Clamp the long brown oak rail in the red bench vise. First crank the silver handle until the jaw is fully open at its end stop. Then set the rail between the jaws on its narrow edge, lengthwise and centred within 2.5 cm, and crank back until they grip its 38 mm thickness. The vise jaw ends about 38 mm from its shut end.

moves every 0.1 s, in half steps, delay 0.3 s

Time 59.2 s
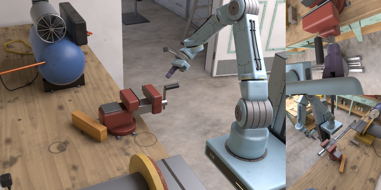C531 R530680587437561452464531588000e598590568

R522482448e513468457
R529494435e513470459
R534514419e512478469
R537538413e511490487
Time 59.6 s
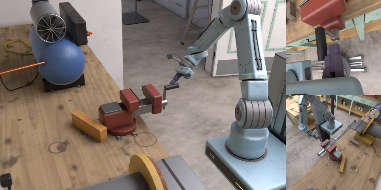C531 R534681579437562453464531588000e600586563

R534566423e508514523
R525586440e505540560
R515598467
R507608487500500498500
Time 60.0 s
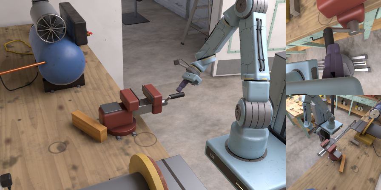C531 R541687563437562453464531588000e602584561

R497608510
R490610527
R480594552
R472572571
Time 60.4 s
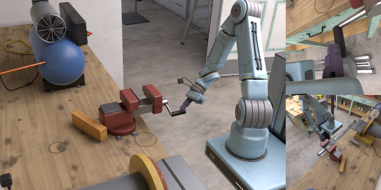C531 R544708557437561452464531588000e602601581

R465536589
R460508602
R460478602
R461454593e483486489
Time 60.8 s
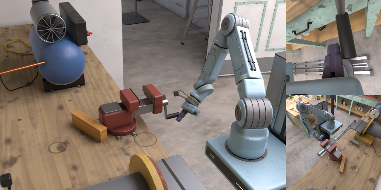C531 R540725569438562452464531588000e596616591

R468428577e492468479
R476410556
R486396527
R496390500
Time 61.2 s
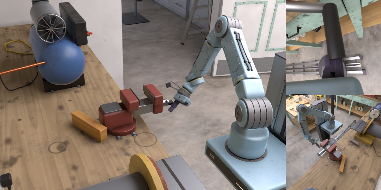C531 R532719589438562452464531588000e592613589

R508390473
R514392455
R525410436
R534430421
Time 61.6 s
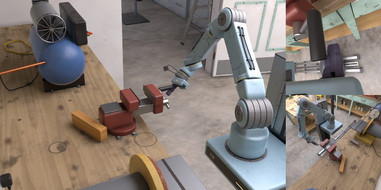C531 R531698593437562453465531588000e594598577

R539466409e525450432
R540498402e522466450
R539532407
R535560417
